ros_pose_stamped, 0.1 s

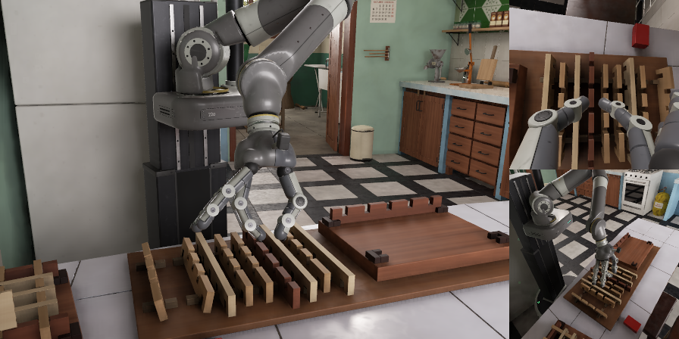R 538 -103 99, 41 -18 -89, -27 -96 8, 15, tips 0 -21 176, 30 124 157, 0 18 178, -30 124 157. Base. Camera 1189 -522 415, -83 50 -26, 51 86 0
pose: {position: {x: 0.5382, y: -0.1034, z: 0.0993}, orientation: {x: 0.965, y: -0.123, z: 0.220, w: 0.067}}
gripper: {position: 0.0154}
thumb: {thumb_x: 0.0000, thumb_y: -0.0206, thumb_z: 0.1756}
index: {index_x: 0.0303, index_y: 0.1243, index_z: 0.1570}
middle: {middle_x: 0.0000, middle_y: 0.0180, middle_z: 0.1778}
ring: {ring_x: -0.0303, ring_y: 0.1243, ring_z: 0.1571}
base: {forward: 0.0000, left: 0.0000, turn_left: 0.000}

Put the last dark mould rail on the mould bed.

pose: {position: {x: 0.5382, y: -0.1033, z: 0.0912}, orientation: {x: 0.965, y: -0.122, z: 0.220, w: 0.067}}
gripper: {position: 0.0153}
thumb: {thumb_x: 0.0000, thumb_y: -0.0207, thumb_z: 0.1755}
index: {index_x: 0.0303, index_y: 0.1238, index_z: 0.1578}
middle: {middle_x: 0.0000, middle_y: 0.0184, middle_z: 0.1779}
ring: {ring_x: -0.0303, ring_y: 0.1238, ring_z: 0.1578}
base: {forward: 0.0002, left: 0.0000, turn_left: 0.000}
